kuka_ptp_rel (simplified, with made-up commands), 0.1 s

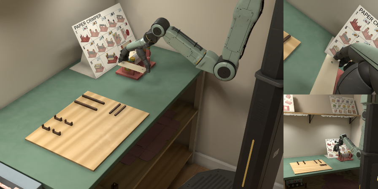R joints -23 2 118 -8 -83 12, 533 184 146, 0 1 -100, 99 16 0, 115, tips 19 -22 141, 28 139 142, 5 132 145, -16 129 144. Torso joints 731. Base. Camera -651 1392 1099, 57 -61 -55, -72 -69 3

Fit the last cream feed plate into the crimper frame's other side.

PTP_REL {A1 0.21, A2 -0.10, A3 0.05, A4 -3.63, A5 -1.38, A6 5.50}
